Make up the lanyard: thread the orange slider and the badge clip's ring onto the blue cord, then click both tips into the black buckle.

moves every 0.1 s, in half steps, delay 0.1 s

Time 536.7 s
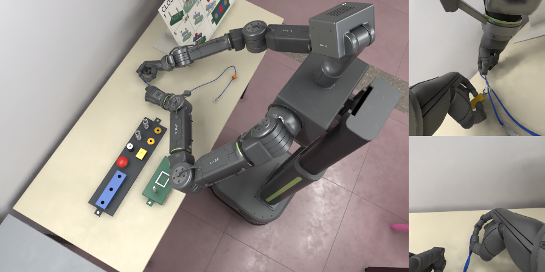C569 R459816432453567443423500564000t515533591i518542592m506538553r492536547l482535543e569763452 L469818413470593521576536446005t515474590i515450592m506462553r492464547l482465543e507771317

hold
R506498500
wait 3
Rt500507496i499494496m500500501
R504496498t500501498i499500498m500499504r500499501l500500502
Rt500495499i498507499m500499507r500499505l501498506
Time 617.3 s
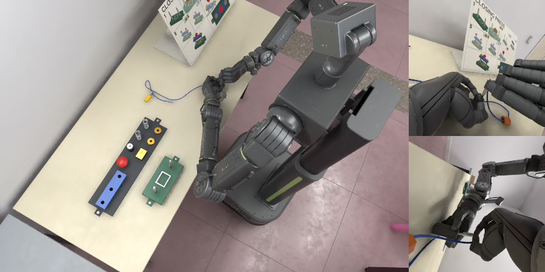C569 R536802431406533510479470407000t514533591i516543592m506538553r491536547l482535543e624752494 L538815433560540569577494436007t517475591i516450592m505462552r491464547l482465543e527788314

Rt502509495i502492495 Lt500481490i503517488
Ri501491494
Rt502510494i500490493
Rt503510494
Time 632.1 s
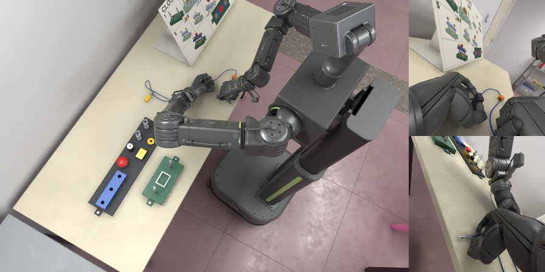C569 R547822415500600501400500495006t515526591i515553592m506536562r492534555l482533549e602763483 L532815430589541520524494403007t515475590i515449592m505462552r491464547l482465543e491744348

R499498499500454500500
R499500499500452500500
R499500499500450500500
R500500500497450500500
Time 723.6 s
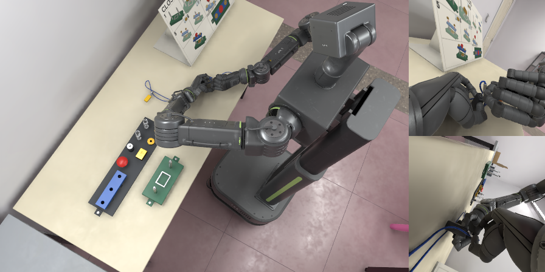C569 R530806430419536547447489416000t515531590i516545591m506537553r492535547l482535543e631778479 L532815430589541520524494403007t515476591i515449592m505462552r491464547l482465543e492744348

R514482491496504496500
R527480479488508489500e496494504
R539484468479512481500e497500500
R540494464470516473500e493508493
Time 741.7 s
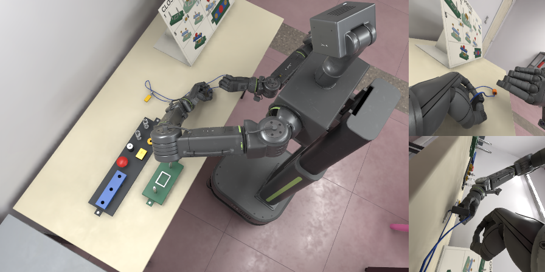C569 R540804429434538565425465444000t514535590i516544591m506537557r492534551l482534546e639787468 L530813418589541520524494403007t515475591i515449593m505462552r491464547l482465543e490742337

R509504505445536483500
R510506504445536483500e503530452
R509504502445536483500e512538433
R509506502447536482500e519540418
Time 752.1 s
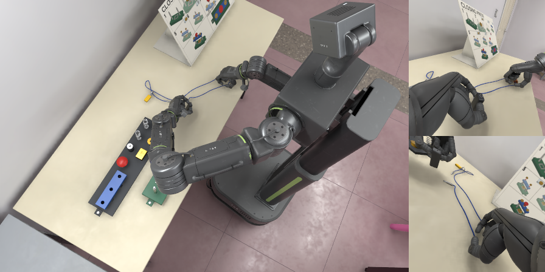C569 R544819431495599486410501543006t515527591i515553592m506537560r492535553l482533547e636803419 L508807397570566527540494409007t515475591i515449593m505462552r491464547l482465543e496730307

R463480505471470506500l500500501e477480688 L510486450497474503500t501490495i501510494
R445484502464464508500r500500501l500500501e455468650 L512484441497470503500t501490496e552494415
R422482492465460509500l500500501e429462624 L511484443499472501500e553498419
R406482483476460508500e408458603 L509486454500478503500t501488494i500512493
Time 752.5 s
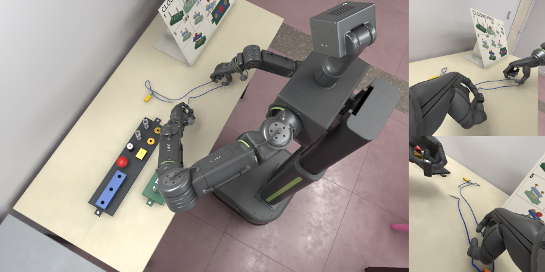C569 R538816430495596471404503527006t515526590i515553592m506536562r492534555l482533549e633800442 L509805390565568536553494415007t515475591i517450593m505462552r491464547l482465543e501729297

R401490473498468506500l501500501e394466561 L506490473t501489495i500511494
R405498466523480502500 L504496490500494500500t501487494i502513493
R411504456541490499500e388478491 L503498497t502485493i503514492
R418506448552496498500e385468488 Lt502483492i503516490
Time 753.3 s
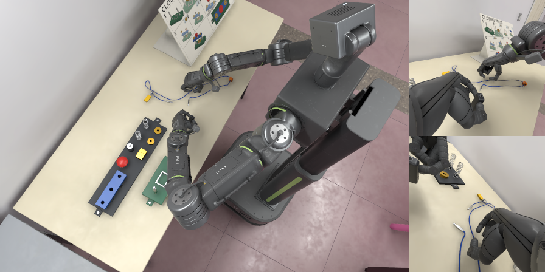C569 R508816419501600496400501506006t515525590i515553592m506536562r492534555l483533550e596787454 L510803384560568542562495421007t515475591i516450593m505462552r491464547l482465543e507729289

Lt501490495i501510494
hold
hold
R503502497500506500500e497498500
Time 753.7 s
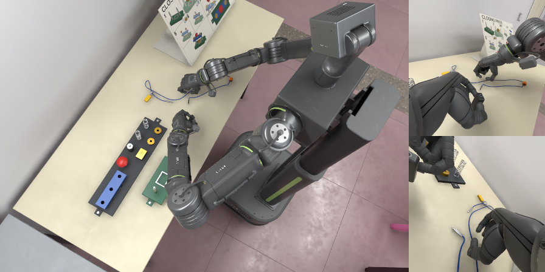C569 R507816418500600500400500506006t515525590i515553592m506536562r492534555l483533550e594787454 L510803384560568542561495421007t516476591i515450593m505462552r491464547l482465543e507729289

R503504497500512500500e494498500
R504508496500520500500
R505510491500528500500
R505512486499534501500e490504478
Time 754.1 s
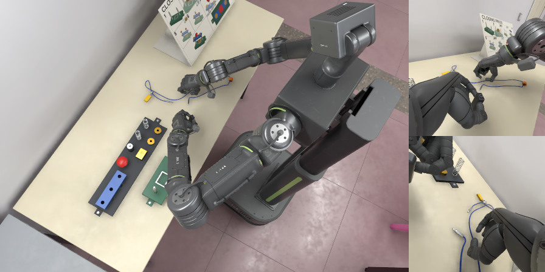C569 R507816418500600500401500512006t515525590i515553592m506536562r492534555l483533550e594786454 L510803384560568542562495421007t515476591i515450593m505462552r491464547l482465543e507729289

R505514486499536501500e462462525
R505518494501528501500e458450541
R504522501503520500500e471464530
R503520503
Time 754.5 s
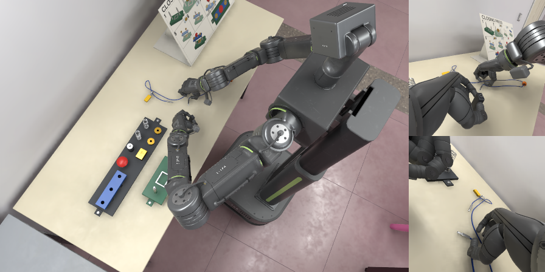C569 R507820415500600500405499532006t515525590i515553592m506536562r492534555l483533550e589782456 L510803384560568542562495421007t516476591i515450593m505462552r491464547l482465543e507729289

R503514500
hold
hold
R503500500
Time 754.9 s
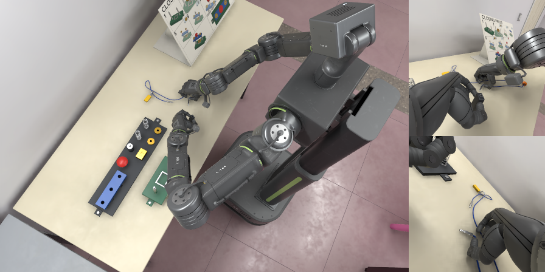C569 R507822415500600501406500535006t515525590i515553592m506536562r492534555l483533550e588782456 L510803384560568542562495421007t516476591i515450593m505462552r491464547l482465543e507729288

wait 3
R504498501
R507500501
hold
hold
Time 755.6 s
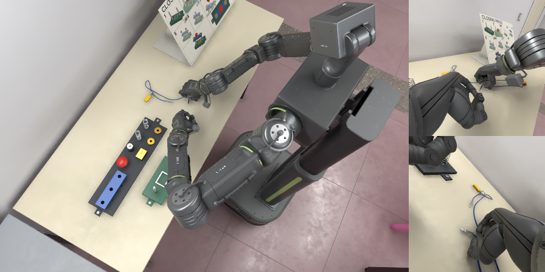C569 R508822415500600500406500535006t515525590i515553592m506536562r492534555l483533550e589782456 L510803384560568542562495421007t516476591i515450593m505462552r491464547l482465543e507729289

R504500501
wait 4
Rt500504500i501495500
hold
Rt500504500
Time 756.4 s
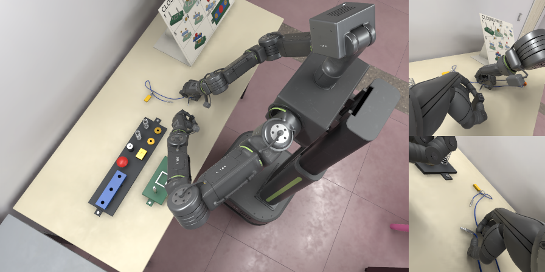C569 R508822416500600500406500535002t515528590i515549591m506536562r492534555l483533550e589782456 L510803384560568542562495421007t516476591i515450593m505462552r491464547l482465543e507729289

Rt500503500i500495500
hold
Rt500503500i500496500
Rt500503500i501496500
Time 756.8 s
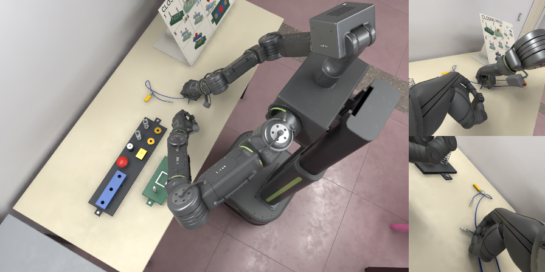C569 R508822416500600500406500535000t515531590i516545592m506536562r492534555l483533550e589782456 L510803384560568542561495421007t516476591i515450593m505462552r491464547l482465543e507729289

Rt500504500i501496499
Rt500504500i501496499
Rt500505500i501495499
Rt500501499i500498499
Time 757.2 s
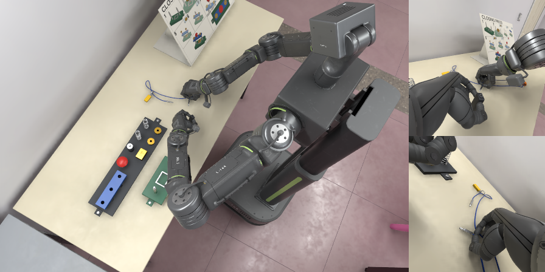C569 R508822416500600500406500535000t515533591i517544592m506536562r492534555l483533550e589782456 L510803384560568542561495421007t516476591i515450593m505462552r491464547l482465543e507729289

Rt500505497i500495497m500500498r500500499l500500499
Rt500507495i500493495m500500497r500500497l500500498
Rt500507496
Rm500500497l500500498
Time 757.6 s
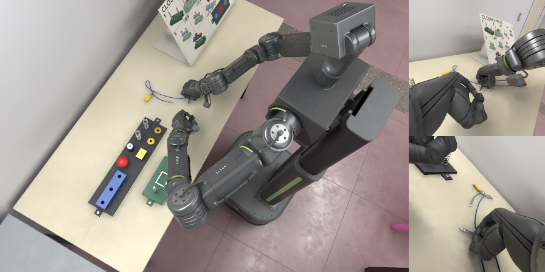C569 R508822415500600500406500535000t515533591i516544592m506536560r492534553l482533548e589782456 L510803384560568542562495421007t516476591i515450593m505462552r491464547l482465543e507729288

Rr500500498l500500498
Rm500500497r500500498
Rr500500498l501501498
Rm500500497r500500498
Rr500500498l500500498
Rm500500497r500500498l500500498
hold
Rm500501498r499501499l500501499
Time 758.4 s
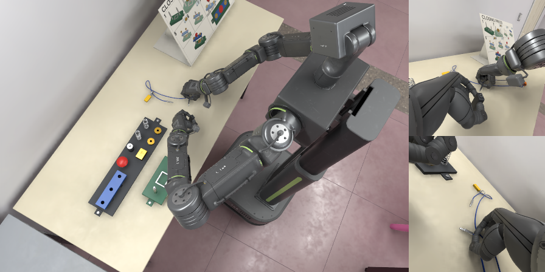C569 R508822416500600500406500535000t515533591i516544592m506536554r492534549l482534544e589782456 L510803384560568542562495421007t516476591i515450593m505462552r491464547l482465543e507729289

hold
Rr500501499
Rr500501499
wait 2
R504494501497496500500 Lt499490495
R506488500494492500500
R507480501493488502500e506488524
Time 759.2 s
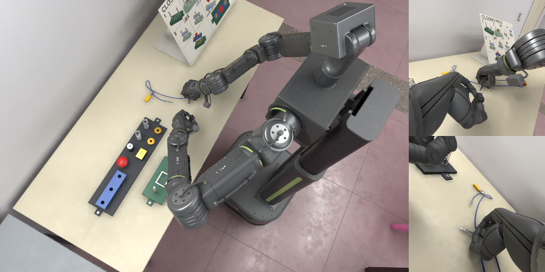C569 R508822416500600500406500534000t515533591i516544592m506537553r492536547l482535543e589782457 L510803384560568542561495421007t515475591i515449593m505462552r491464547l482465543e507729289

R507476501492486503500e505480531
R507476501493486502500e500476533
R507482501493490502500e497478527
R504488501496494502500
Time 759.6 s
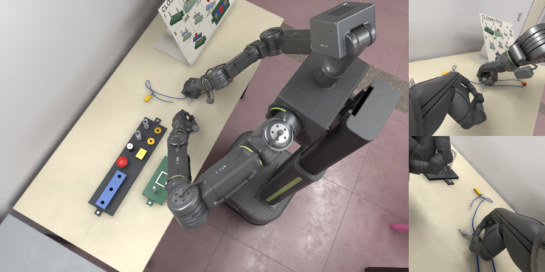C569 R509819415499600496404500527000t515533591i516544592m506537553r492536547l482535543e590779461 L510803384560568542561495421007t514475591i515449593m505462552r491464547l482465543e507729289

hold
hold
hold
hold
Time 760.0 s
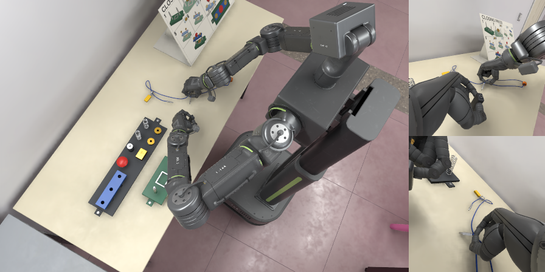C569 R509818416498600494403500524000t515533591i516544592m506537553r492536547l482535543e590778463 L510803384560568542561495421007t514475591i515449593m505462552r491464547l482465543e507729288

hold
R506496500503492500500 Lt502490496i502511494
R510490501507482501500
R514482502513466504500
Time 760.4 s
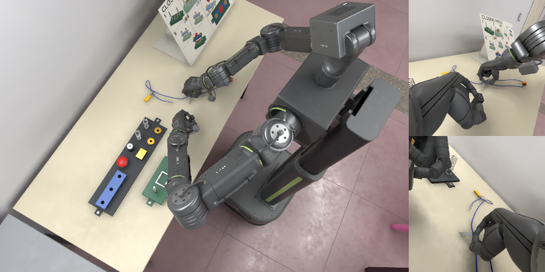C569 R509817416499600495402500522000t515533591i516544592m506537553r492536547l482535543e590777464 L510803384560568542562495421007t514475591i515449593m505462552r491464547l482465543e507729288

R521476503517452505500
R524472503520442505500
R527472503521438503500
R526470504523436504500
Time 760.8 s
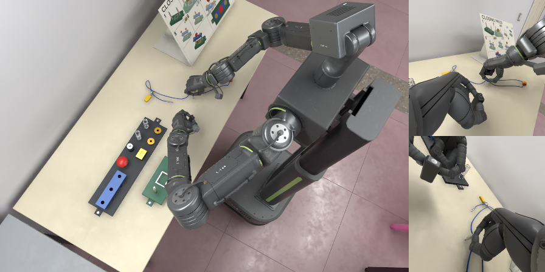C569 R512814416496600505400497494000t515533591i516544592m506537553r492536547l482535543e591772470 L510803384560568542561495421007t515475591i515449593m505462552r491464547l482465543e507729288

R527470503523436504500e503448545
R530468503523438507500e502446542
R531470504526440510500
R533472502529446518500
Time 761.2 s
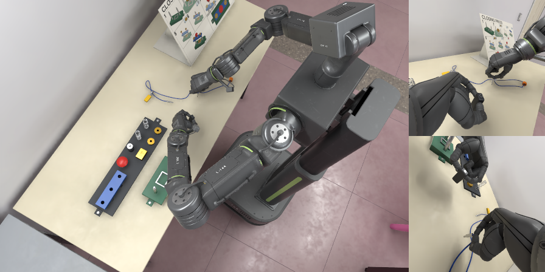C569 R517808417489598516410497457000t515533591i516544592m506537553r492536547l482535543e592763478 L510803384560568542561495421007t515475591i515449593m505462552r491464547l482465543e507729288

R534474501533452526500
R535478499535462536500
R538482499536468543500 L504498501
R538486496537474549500 L509502511501500499500
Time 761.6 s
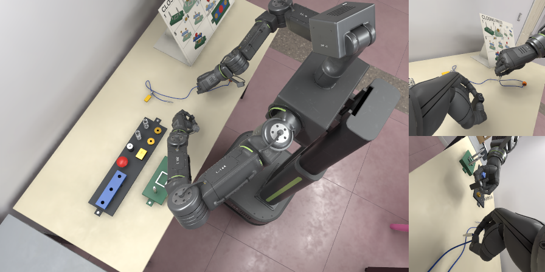C569 R521804418470591528424495435000t515533591i516544592m506537553r492536547l482535543e595761481 L510803384560568542561495421007t515475591i515449593m505462552r491464547l482465543e507729288

R537486498536478553500 L518506522504502496500
R535486499534480555500 L532512542508504488500
R535488499534480555500e558528504 L543518560512506484500
R535488499536478553500 L554522575514506481500
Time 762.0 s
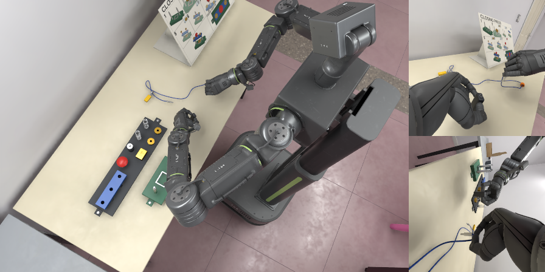C569 R526801418437567539438488422000t515533591i516544592m506537553r492536547l482535543e607767483 L513805389563564543560494420007t515475591i515449593m505462552r491464547l482465543e504733293

R535488499536478553500 L557524580516506479500t501488495i502512493
R533490500536480553500 L560524583514506478500t501486494i503514492
R531494498534480552500 L560524580514504478500t502484492i504516490
R527502497528484544500 L557524572513504482500t502483491i504517489
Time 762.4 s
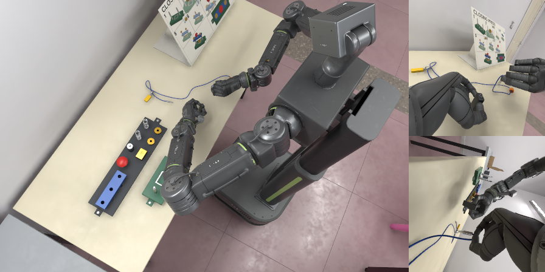C569 R530798418418540541451488414000t515533591i516544592m506537553r492536547l482535543e615770483 L521808400572554545556494417007t515475591i515449593m505462552r491464547l482465543e501743300

R520506496522486533500 L552524562510502485500t502481490i504518487
R511506497512492519500 L547520553509502490500t502480490i504519487
L541520544507502493500
L533516532t502482491i504518489
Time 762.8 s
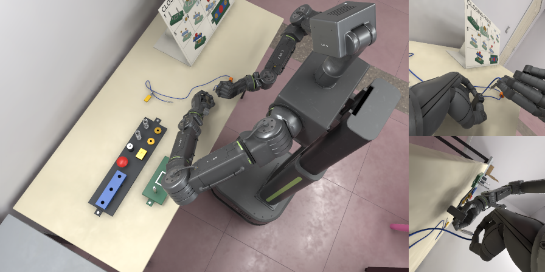C569 R534798417408515538461491408000t515533591i516544592m506537553r492536547l482535543e622773482 L531812413578543546553494415007t515475591i515449593m505462552r491464547l482465543e502758310

L524512521t501487494i502513492
L513506512t501490496i502511494
hold
hold
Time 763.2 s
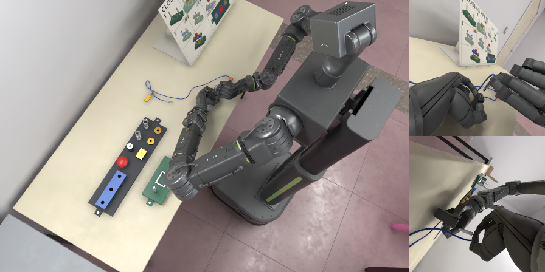C569 R534798417408514537461491408000t515533591i516544592m506537553r492536547l482535543e622773482 L535814417579541546553495415007t515475591i516449593m505462552r491464547l482465543e502762313

hold
hold
hold
hold
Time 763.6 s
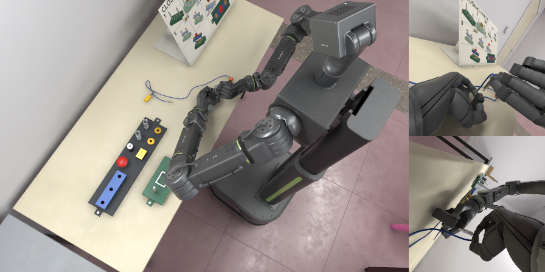C569 R533798417408514537461491408000t515533591i516544592m506537553r492536547l482535543e622773482 L535815417578541546553495415007t515475591i516449593m505462552r491464547l482465543e502762313

hold
L500500497
hold
hold
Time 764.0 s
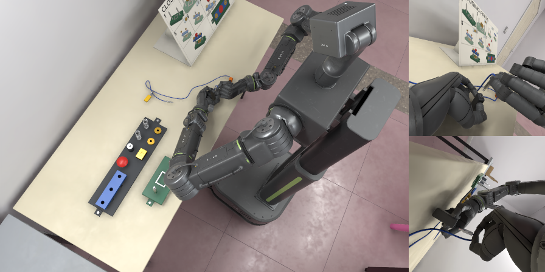C569 R533798417408514537461491408000t515533591i516544592m506537553r492536547l482535543e622773482 L535815417578541546553495415007t515475591i516449593m505462552r491464547l482465543e502762313

hold
hold
L503502500
hold
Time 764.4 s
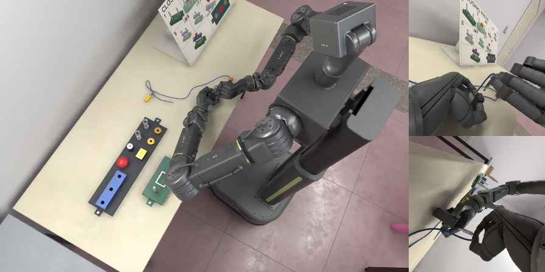C569 R533798417408514537461491408000t515533591i516544592m506537553r492536547l482535543e622773482 L535815417578541546553495415007t515475591i516449593m505462552r491464547l482465543e502762312

L503504500
hold
hold
Lt501489495
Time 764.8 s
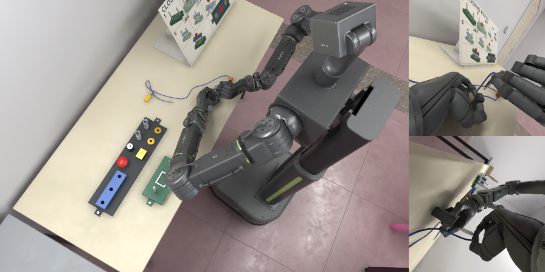C569 R533798417408514537461491408000t515533591i516544592m506537553r492536547l482535543e622773482 L535815417578541546553495415007t515475591i516450593m505462552r491464547l482465543e503762313

Lt501487494i502513493
Lt501488494i502512493
Lt501487494i502513493
Lt501488495i501512493
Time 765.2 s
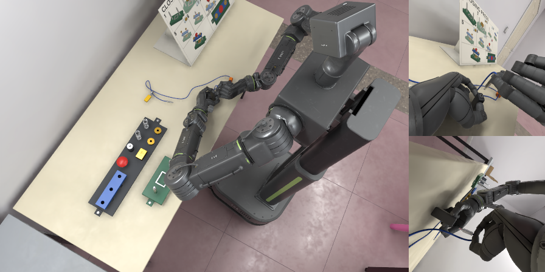C569 R533798417408514537461491408000t515533591i516544592m506537553r492536547l482535543e622773482 L535815417578541546553495415007t515475591i518450593m505462552r491464547l482465543e503762313

Lt500490496i499510494
hold
Lt501489495i502511494
Lt501487494i503513493
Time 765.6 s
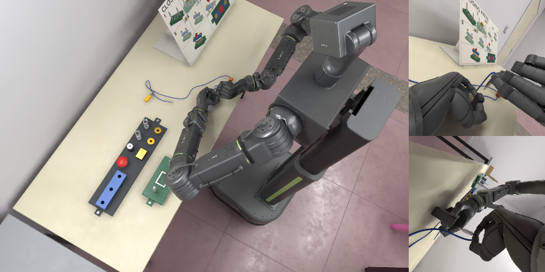C569 R534798417408514537461491408000t515533591i516544592m506537553r492536547l482535543e622773482 L535815417578541546553495415007t515475591i515450593m505462552r491464547l482465543e503762313

Lt501485492i503515491
R503500500 Lt502482491i504517489
R501502499 Lt502480489i504518487
R503506497 Lt501485492i503515491
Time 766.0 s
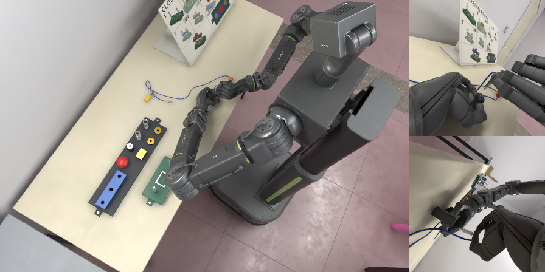C569 R534798417408514537461491408000t515533591i516544592m506537553r492536547l482535543e622773482 L535815417578541546553495415007t515475591i515450593m505462552r491464547l482465543e503762313

R502510494e493502496 Lt501484492
R502510494 Lt502482491i504517489
R502508494 Lt502480489i504518487
R501506496 Li504519487
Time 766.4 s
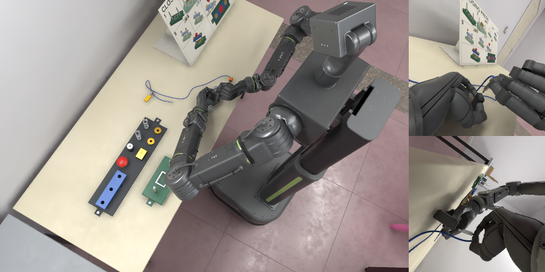C569 R534800416408514537461491408000t515533591i516544592m506537553r492536547l482535543e621774482 L535815417578541546553495415007t515475591i515450593m505462552r491464547l482465543e503762313

hold
Lt502482490i504518488
Lt501486493i502513492
Lt501490495i502510494
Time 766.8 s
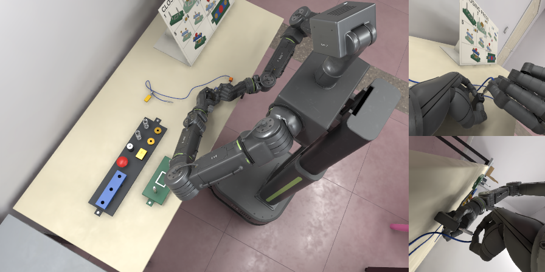C569 R534801416408514537461491408000t515533591i516544592m506537553r492536547l482535543e621774481 L535815417578542546553495415007t515475591i516450593m505462552r491464547l482465543e503762313

hold
hold
hold
hold
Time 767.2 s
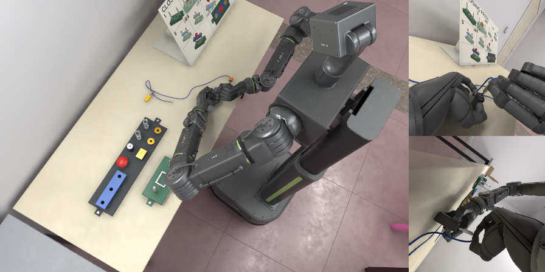C569 R534801416408514537461491408000t515533591i516544592m506537553r492536547l482535543e621774481 L535815417578541546553495415007t515475591i517450593m505462552r491464547l482465543e503762313

hold
R501500499
hold
hold
hold
